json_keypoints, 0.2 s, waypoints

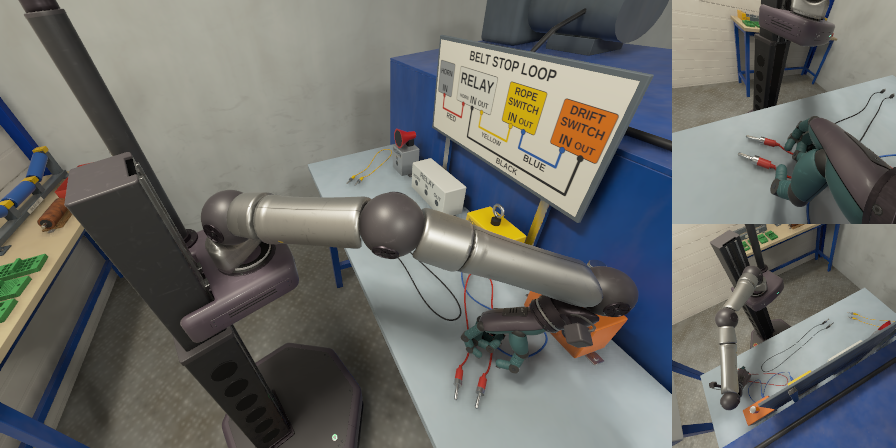R 349 -451 43, -36 -15 -92, -38 93 0, 12, tips 17 28 107, 17 66 108, 6 43 74, -10 40 66, -21 39 59. Base. Camera 0 -566 652, 37 69 -62, 83 -55 -11
{"arm": {"points": [392.4, -433.8, 152.9, 354.9, -466.1, 42.5, 342.8, -436.4, 42.6], "thumb": [17.2, 27.6, 106.6], "index": [17.3, 66.1, 107.7], "middle": [6.4, 43.3, 74.2], "ring": [-9.8, 40.3, 65.9], "little": [-21.0, 39.1, 59.3]}, "base": [0.0, 0.0, 0.000]}

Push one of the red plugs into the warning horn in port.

{"arm": {"points": [369.4, -416.2, 145.7, 334.7, -453.8, 36.0, 321.4, -424.6, 34.9], "thumb": [17.0, 27.3, 105.7], "index": [17.4, 66.5, 108.1], "middle": [6.4, 43.4, 74.4], "little": [-21.6, 39.2, 58.7]}}
